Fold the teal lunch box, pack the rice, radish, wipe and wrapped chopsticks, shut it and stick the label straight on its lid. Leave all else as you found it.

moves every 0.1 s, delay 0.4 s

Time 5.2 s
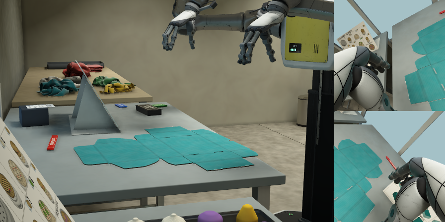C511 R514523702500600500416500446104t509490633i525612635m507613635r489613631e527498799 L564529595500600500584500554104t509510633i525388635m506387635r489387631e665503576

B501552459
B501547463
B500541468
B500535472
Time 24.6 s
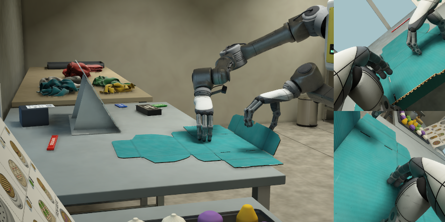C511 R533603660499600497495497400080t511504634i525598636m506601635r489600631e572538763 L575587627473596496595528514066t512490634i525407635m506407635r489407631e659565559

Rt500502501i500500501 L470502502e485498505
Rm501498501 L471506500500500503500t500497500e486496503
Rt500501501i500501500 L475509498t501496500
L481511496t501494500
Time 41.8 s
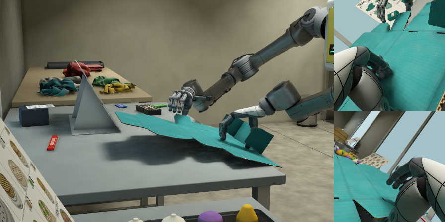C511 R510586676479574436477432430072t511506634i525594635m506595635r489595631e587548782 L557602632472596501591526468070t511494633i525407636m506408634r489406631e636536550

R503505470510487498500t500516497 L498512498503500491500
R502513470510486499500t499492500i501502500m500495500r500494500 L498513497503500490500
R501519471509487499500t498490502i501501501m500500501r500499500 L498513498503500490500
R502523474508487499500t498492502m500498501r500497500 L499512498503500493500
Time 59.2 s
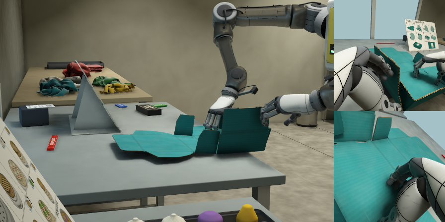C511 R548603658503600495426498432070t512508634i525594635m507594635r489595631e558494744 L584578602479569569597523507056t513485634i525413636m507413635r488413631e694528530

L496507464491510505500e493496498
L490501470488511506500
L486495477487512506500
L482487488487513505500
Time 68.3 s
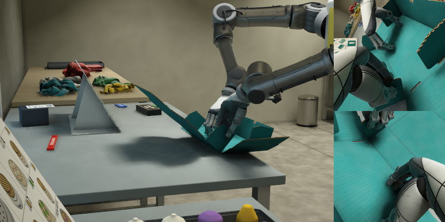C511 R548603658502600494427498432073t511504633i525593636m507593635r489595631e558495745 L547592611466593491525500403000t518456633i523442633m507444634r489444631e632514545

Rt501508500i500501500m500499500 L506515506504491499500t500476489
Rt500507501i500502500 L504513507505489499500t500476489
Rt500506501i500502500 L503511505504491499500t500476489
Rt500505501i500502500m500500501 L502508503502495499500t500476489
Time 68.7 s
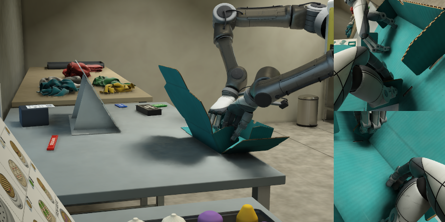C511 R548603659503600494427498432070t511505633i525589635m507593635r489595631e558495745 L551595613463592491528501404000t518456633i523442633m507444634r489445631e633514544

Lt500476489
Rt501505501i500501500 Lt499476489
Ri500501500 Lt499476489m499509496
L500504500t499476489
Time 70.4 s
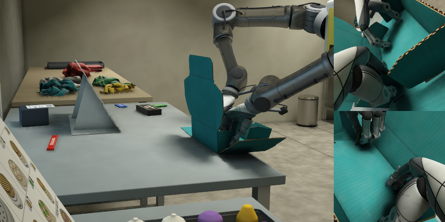C511 R548600659502600493428497431068t512509634i525593635m507594635r489595631e559491747 L549600614465593491540506409000t518454632i525439635m506443635r489445631e631513545

R498479506501484507500t500508500i500495500m500497500r500494500 Lt502476489i499514494
R496486507501484509500t500502500i500498500r500498500 Lt502477489
R494490508502484510500t501504500i500495500m500495500r500497500 Lt502477489
R493492509502485510500t500502500i500496500m500495500r500496500 Lt502477489
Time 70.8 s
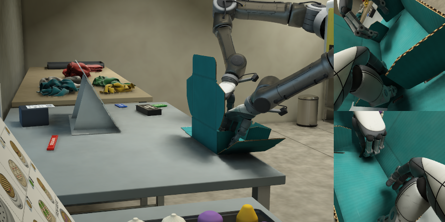C511 R548587661495600493444491417063t512512634i525591635m507592635r489592631e561480753 L549600614465593491540506409000t518454632i523439634m506442635r489444631e631513545

R493493509502485511500t501504500i500495500m500495500r500495500 Lt502477489
R493494509502485511500t501504500i500496500m500495500r500495500 Lt502477489
R493496508502485511500t501504500i500495500m500495500r500495500 Lt502477489
R492499508502485511500t501503500i500496500m500495500r500496500 Lt502477489
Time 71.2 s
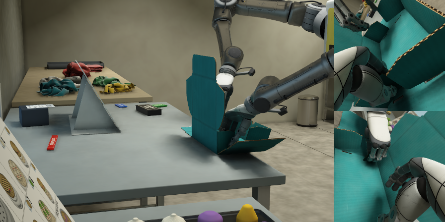C511 R546581664482598493468487406055t513516634i525586635m507588635r489588631e563478759 L549600614465593491540506409000t518454632i524439635m506442635r489444631e631513545

R491502507502486511500t501503500i500495500m500495500r500495500 Lt502477489
R491506507503487512500t501504500i500496500m500495500r500496500 Lt502477489
R491508506503487512500i500495500m500495500r500495500 Lt502477489
R491507505503488511500t501504500 Lt502477489
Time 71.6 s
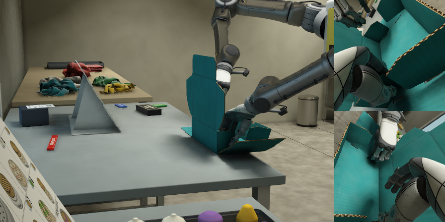C511 R542578667468594490493487401044t514520634i525580635m507581635r489581631e564480766 L549600614465593491540506409000t518454632i524439635m506442635r489444631e631513545

R493505505502491508500t500501500i500499500m500499500 Lt502477489
R497502503501496504500t500507499i500496499m500498499 Lt502477489
R500500501500499501500t500501500i500499500m500499500 Lt502477489
Rt500502500i500498500m500499500 Lt502477489
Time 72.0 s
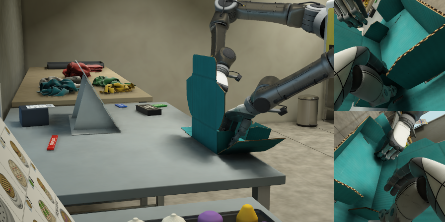C511 R537580669455588486512491401035t514524634i525576635m507576635r489576631e565485769 L549600614465593491540506409000t518454632i524439635m506442635r489445631e631513545

Rt500499500i500502500m500501500 Lt502477489
Rt500499500 Lt502477489
Lt502477489
R502499499 Lt502477489
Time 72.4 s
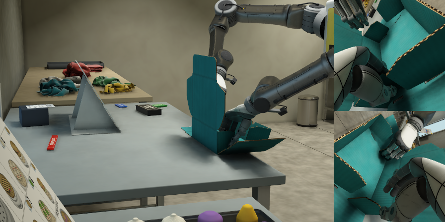C511 R535582671450585484521494402028t515528634i525572635m507573635r489574631e565488771 L549600614465593491540506409000t518454632i524439635m506442635r489445631e631513545

Lt502477489
Lt502477489
Lt502477489
Lt502477489
Lt502477489
R500508500499501504500e498509497 Lt502477489i498515493
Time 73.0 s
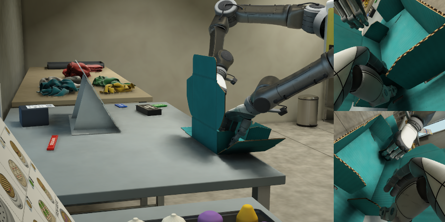C511 R535582671450585484521494402030t515527634i525574635m507574635r489574631e565488771 L549600614465593491540506409000t518454632i524439635m506442635r489445631e631513545

R499519499497502509500e497521495 L502501501t502477489
R499525498497502511500t500501500e496528494 Lt502477489
R499527498497502510500t500506499i500498500m500499500r500499500e498532495 Lt502477489
R500525498498501508500t500501500i500499500m500498500e499531495 Lt502477489
R502522499499500505500t500502500m500499500r500498500e500526496 L502501501t502477489
R502516498t499497501r500499500e500519496 L502500501t502477489
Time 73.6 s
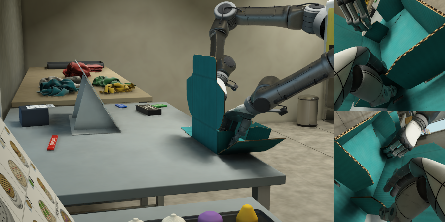C511 R534589670441579483519493402030t515528634i525574635m507574635r489574631e564495770 L549600614465593491540506409000t518454632i524440634m506442635r489445631e631513545

R502512497499500501500t500499500r500498500e500515496 Lt502477489
R502509497t500506499i500497500m500498500 Lt502477489
R501507498t500502500i500499500 Lt502477489
R502503498t500502500m500499500 Lt502477489
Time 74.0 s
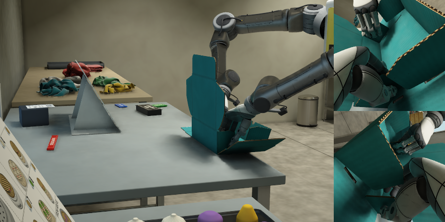C511 R534598669435574482519493402027t515530634i525573635m507573635r489573631e564505768 L549600614465593491540506409000t518454632i524440634m506442635r489445631e631513545

Rt500508498i499496499m500498499 Lt502477489
R501500500t501514496i499492498m500496499 Lt502477489
Rt501511497i499494499m500497499 Lt502477489
Rt499492502i501503501m500501501 Lt502477489
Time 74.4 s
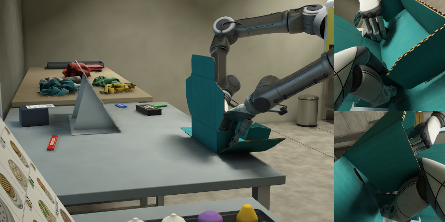C511 R534601668435574481519492402023t515531634i525571635m507571635r489571631e564508767 L549600614465593491540506409000t518454632i524440634m506442635r489445631e631513545

Lt502477489
Lt502477489
Lt502477489
R501500500500500501500 Lt502477489
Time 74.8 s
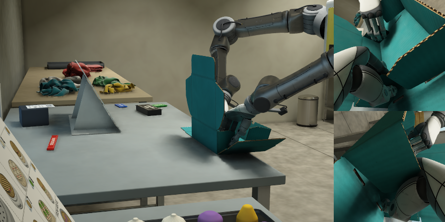C511 R534601668435574481519492402010t517541632i524566634m507568634r489571631e564508767 L549600614465593491540506409000t518454632i524440634m506442635r489444631e631513545

Lt502477489
Lt502477489
R502500500499500503500 Lt501477489
R502500500499500506500 Lt501477489
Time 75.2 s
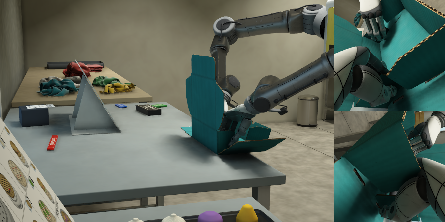C511 R534601668435574481519492402023t515531634i525570635m507570635r489571631e564508767 L549600614465593491540506409000t518454632i524440634m506442635r489444631e631513545

R502501501498500508500 Lt501477489
R503503501497500509500 Lt501477489
R503504501497500509500 Lt501477489
R503505501498500509500 Lt501477489r500503499
Rt500501500 Lt501477489r500502499
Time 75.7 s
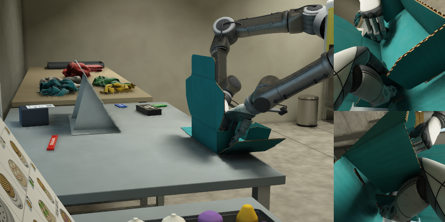C511 R534601668433572481519492402024t515530634i525570635m507570635r489571631e564508766 L549600614465593491540506409000t518454632i524440634m506442635r489445631e631513545

Lt501477489
Lt501477489
Lt501477489
Ri500501500m500501500 Lt501477489
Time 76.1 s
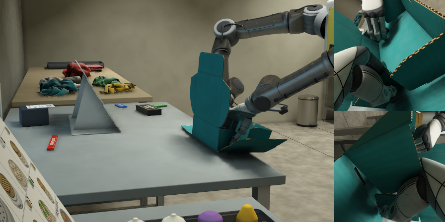C511 R534600668427565480520492402024t515530634i525570635m507570635r489571631e564511767 L549599615465593491540506409000t518454632i524439634m506443635r489445630e631513545

R502502503498499503500 Lt501477489m500508497
R503498504499499501500t500499500m500501500r500501500 Lt501477489
R505496504500500500500 Lt501477489
R508495504500500499500e500494502 Lt501477489m499509496
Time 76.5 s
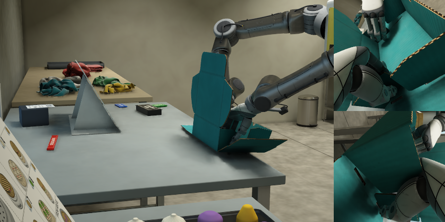C511 R534600668427566480520492402024t515531634i525570635m507571635r489571631e564511767 L549599615465593491540506409000t518454632i524439634m506443635r489445630e631513545

R512497506e501498503 Lt501477489
R513499506e501501502 Lt501477489
R507503503e501505501 Lt501477489
R498506499 Lt501477489
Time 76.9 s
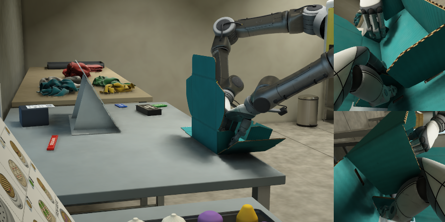C511 R536599669431569480520493402025t515530634i525571635m507572635r489572631e564507768 L549600614465593491540506409000t518454632i524439634m507442635r489444631e631513545

R493507497 Lt501477489
R492506497r500499500 Lt501477489
R492505496t500501500 Lt501477489
R492505496m500499500 Lt501477489
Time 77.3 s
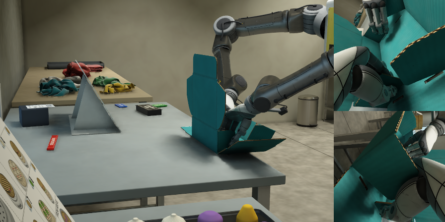C511 R538599670430569480520492402025t515529634i525571635m507572635r489572631e565508769 L549600614465593491540506409000t518454632i524439634m507442635r489444631e631513545

R493505496t500504499r500497500 Lt501477489
R494504497t501508498i499497499m500498499r500495500 Lt501477489
R497503498t501508498 Lt501477489m499509495
Rt500505499 Lt501477489
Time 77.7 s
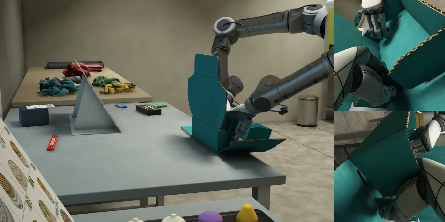C511 R534601668431570480520492402025t515530634i525571635m507571635r489571631e564509767 L549600614465593491540506409000t518454632i524439634m507442635r489444631e631513545

Rt500502500i500499500 Lt501477489
Rt499494502i501502501m500501501r500505500 Lt501477489
Rt499493502i501503501r500503500 Lt501477489
R501503500t499497501m500501501r500501500 L501500501t501477489
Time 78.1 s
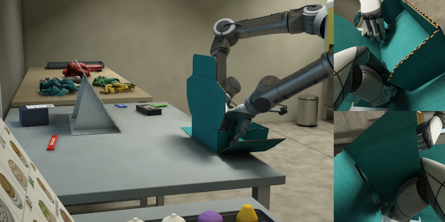C511 R532602667431570480520492402016t516537633i524568634m507570634r489567631e564510767 L549600614465593491540506409000t518454632i524439634m506442635r489444631e631513545

R500504499t500505499i500499500m500499500r500497500 Lt501477489
R499505499t501512497i499496499m500498499 Lt501477489
R498506499t502517495i499492498m500496498 Lt501477489
R499506500t501515495 Lt501477489
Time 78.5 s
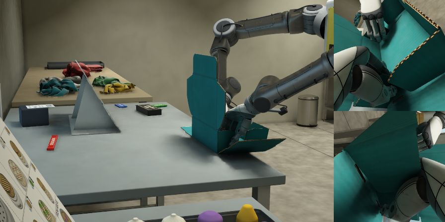C511 R532602667431570480520492402023t515531634i525570635m507571635r489569631e564510767 L549600614465593491540506409000t518454632i524439634m506442635r489444631e631513545

Rt501516493i499491497m500495498 Lt501477489
Rt501516493i499490497m500495499 Lt501477489
R501505502t500515494i499488496m500495499r500499500 Lt500477489
R501507502t500514494i499488496r500497500 Lt500477489
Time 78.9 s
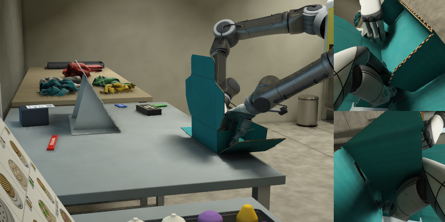C511 R531602666431570480520492402004t518546631i524565634m507567634r489567631e564511766 L549600614465593491540506409000t518454632i524440634m506442635r489444631e631513545

R501509502t500514494i499486495m500497499r500496500 Lt500477489
R501510502t501516493i499487496m500497499e501510498 Lt500477489
R501511502t501516493e500510495 Lt500477489
Rt501516493i500487496e501511497 Lt500477489
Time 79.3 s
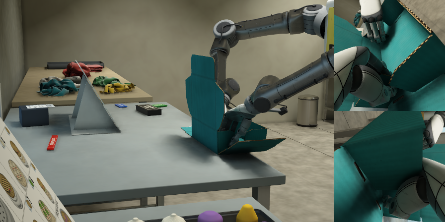C511 R531602666431570480520492402000t519549629i523565634m507562633r489566631e564512766 L549600614465593491540506409000t518454632i524440634m506442635r489444631e631513545

Rt501516493 Lt500477489
Rt501516492 Lt500477489
R500511502500500502500t501516492 Lt500477489
Rt501516492 L501499501t500477489
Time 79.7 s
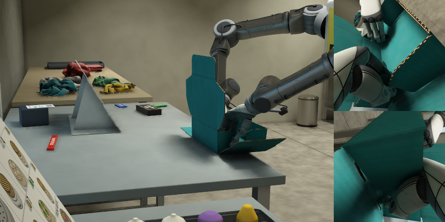C511 R531603666431570480520492402000t519549630i523564634m507562633r489563631e564512766 L549600614465593491540506409000t518454632i524440634m506442635r489444631e631514545

Rt501516492 Lt500477489
Rt501516492 Lt500477489
Rt501516492 Lt500487495i499508497m500505498r500501499
Rt501516492 L500499500t500499500i500501500m500501500r500501500
Rt501516492 L501498499t500501500i500499500m500499500r500499500
Rt501516492 L501497498
Rt501516492 L500495498t500498499i500501499m500501499r500501500
Rt501516492 L500490497t500498499i500500499m500501499r500501500
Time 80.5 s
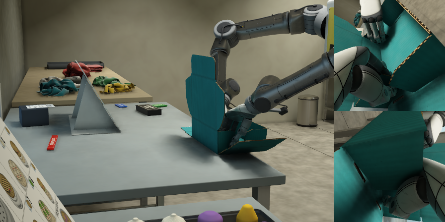C511 R531602666431570480520491402000t519550630i523564634m507562633r489563631e564512766 L549600614465593491540506409000t518454633i523439634m506442635r489444631e631514545

Rt501516493 L501484496t500501499i500497500m500497499r500497499
Rt501516493 L502479494t499508500i500492501m500491500r500491499
Rt501516492 L503476495t499505500i500495501m500493500r500494499
Rt501516492 L503472496t499508501i501494501m500493500r500491500
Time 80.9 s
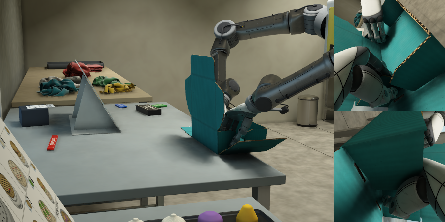C511 R531602666431569480520491402000t519550630i524564634m507562633r489563631e564512766 L550598613465593491540506409001t517457633i524439634m506441636r488442632e632512544

Rt501516492 L503470495501500499500t499505501i501496500m500497500
Rt501516492 L505472490504499499500t499508501i501492500m500495500r500493500
Rt501516492 L509478483508497498500t499505501i500495500m500497500r500497501
Rt501516492 L512486473512495496500t499506500i500494500m500495500r500495501
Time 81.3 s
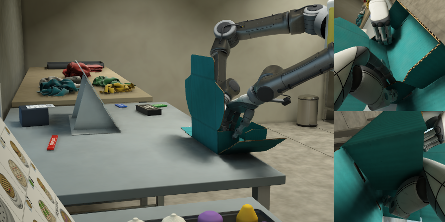C511 R531602666431569480520491402000t519549630i524564634m507562633r489563631e564512766 L551589611465593491540506409013t517462633i524432635m506433635r488435631e635505541

Rt501516492 L514491466515494495500m500497500r500497500
Rt501516492 L515493463516493496500t499506500i500494500m500495500r500495500
Rt501516492 L515494463517493496500t499503500i500497500m500497500r500497500
Rt501516492 L515495464517493496500t499505500i500495500m500495500r500495500
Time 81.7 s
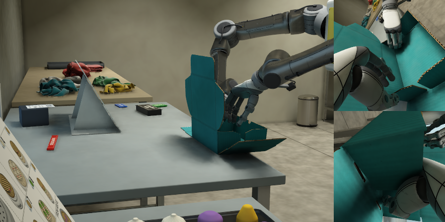C511 R531602666431570480520491402000t519550630i524564634m507562633r489563631e564512766 L554577605467594497543513411027t515470634i525425635m506428635r488428631e646505535

Rt501516492 L514498465516492495500
Rt501516492 L511505467516492494500t499506500i500495500m500494500r500494500
Rt501516492 L509511470516492494500t499503500i500497500m500497500r500497500
Rt501516493 L507516472515492493500t499504500i500497500m500496500r500496500
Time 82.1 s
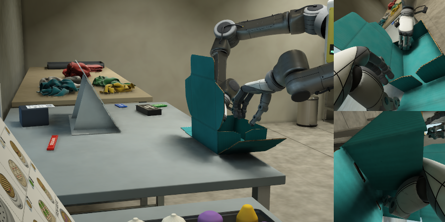C511 R531602666431569480520491402000t519549630i524564634m507562633r489563631e564512766 L561574590473595518553530421038t514475634i525419635m506423635r488423631e665515530

Rt501516493 L506519473515492492500i500498500
Rt501516492 L506519474515492493500t499503500m500497500r500497500
Rt501516492 L506519474515492493500t499503500i500498500m500497500r500497500
Rt501516492 L506520476514492493500i500499500m500498500
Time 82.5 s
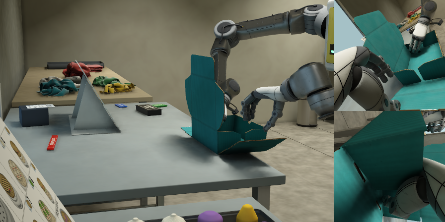C511 R531602666431569480520491402000t519549630i524564634m507562633r489563631e564512766 L566576577478590537565542436048t514480634i525414635m506417635r488417631e674522530

Rt501516492 L504523482513493494500i500501500
Rt501516492 L501528494510494495500
Rt501516492 L498531503508496497500
Rt501516492 L497530509506497498500
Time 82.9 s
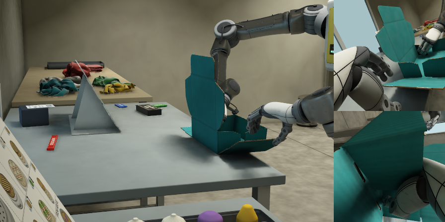C511 R531602666431569480520491402000t519549630i524564634m507562633r489563631e564512766 L569583566482581555576547455055t513484634i525412635m506414635r488413631e676530532

Rt501516492 L497523509503497499500
Rt501516492 L498511505
Rt501516493
Rt501516493 L500501501
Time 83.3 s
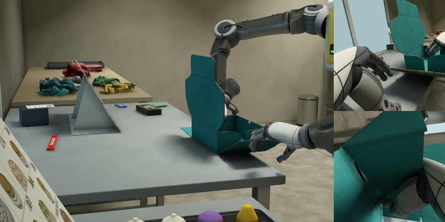C511 R531602666431569480520491402000t519549630i524564634m507562633r489563631e564512766 L569595564482573566582549468055t513485634i525413635m506413635r488413631e674541537

Rt501516492
Rt501516492 L500497506500501501500t499503500
Rt501516492 L500489516500503503500
Rt501516492 L499480525500505506500
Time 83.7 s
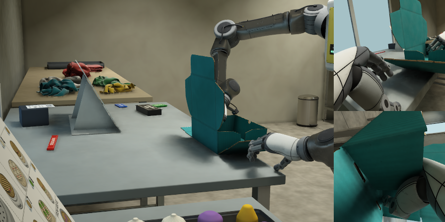C511 R531602666431569480520491402000t519549630i524564634m507562633r489563631e564512766 L569599565481572567583548471053t513483634i525413635m506413635r488413631e674543538

Rt501516492 L495474529499507507500
Rt501516492 L491472530499509508500
Rt501516492 L487473532499510510500
Rt501516493 L486477533499511511500i500498501m500499500r500499500
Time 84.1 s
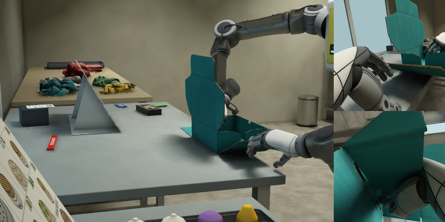C511 R531602666431569480520491402000t519549630i524564634m507562633r489563631e564512766 L569595571481571568579552468056t513486634i525414635m506413635r488413631e675542537

Rt501516493 L485482534498512511500
Rt501516492 L484488535497512512500t500502500i501496500m500498500r500498500
Rt501516492 L484495533496512513500i501497500
Rt501516492 L486501530496513512500t500503500i501496500m500497500r500497500
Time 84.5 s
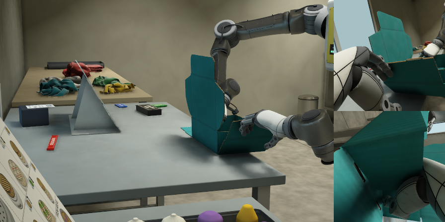C511 R531602666431569480520491402000t519549630i524564634m507562633r489563631e564512766 L564584585480570569565562456056t513486634i525414635m506413635r488413631e669542538

Rt501516492 L488504527495513511500
Rt501516492 L490507525493512510500t500502500i500496500m500498500
Rt501516492 L491509523491511509500
Rt501516492 L493509521488509507500t500500501i500499500
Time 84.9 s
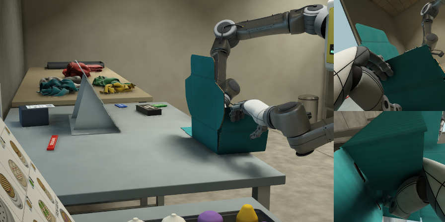C511 R531602666431569480520491402000t519549630i524564634m507562633r489563631e564512766 L558581599480570569543569442061t512487634i525410636m506411635r488410631e658545543

Rt501516493 L494507517485505503500t500499500
Rt501516493 L496506514483502500500t500498500i500502500m500501501r500501500
Rt501516492 L496505511482500500500t500495500m500500501
Rt501516492 L496504508481499500500t500490499i499505499m500502500r500503500
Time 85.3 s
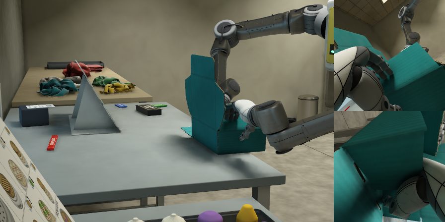C511 R531602666431569480520491402000t519549630i524564634m507562633r489563631e564512766 L554585608481576563523566428064t512489634i525408636m506410635r488409631e647544548

Rt501516492 L496504507481499500500t501484498i499508499m500504499
Rt501516492 L497505507482499500500t500489499m500505500r500503500
Rt501516492 L497505506481498500500t499506501i500501501m500501501
Rt501516492 L497505505482497499500t498510501i501501501m500500501r500502500
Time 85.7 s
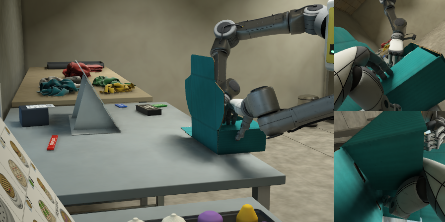C511 R531602666431569480520491402000t519549630i524564634m507562633r489563631e564512766 L552587612481589541522544413057t513484634i525410635m506411635r488410631e643535545

Rt501516492 L496505504483498499500
Rt501516492 L497506503485498499500t500501500i500504500m500502500r500503500
Rt501516492 L498508502489498499500i500504500
Rt501516493 L499509501493499499500t501497500i499500500m500503500r500503500
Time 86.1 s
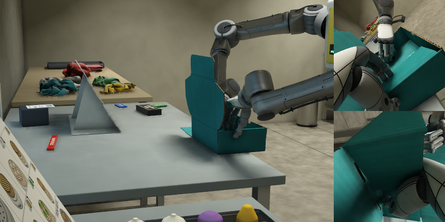C511 R531602666431569480520491402000t519549630i524564634m507562633r489563631e564512766 L551590613481597515525519405051t513481634i525413636m506414635r488413631e636523544

Rt501516493 L499509500496500499500t500497500i500502500m500501500r500505500
Rt501516492 L499509500498500499500t500493499i500504499m500501499
Rt501516492 L500509500t500494499
Rt501516492 L500509499499500499500t500494500i500505500m500503500r500503500
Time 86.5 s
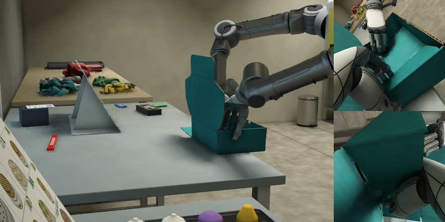C511 R531602666431569480520491402000t519549630i524564634m507562633r489563631e564512766 L550593614482598498527503404050t513482634i525416636m506416635r488416631e630515546

Rt501516492 L500508498t500496500r500503500
Rt501516492 L500507498t500497500i500504500m500503500r500503500
Rt501516492 L500506498t500496500i500505500m500503500r500504500
Rt501516492 L500506498t500497500m500503500
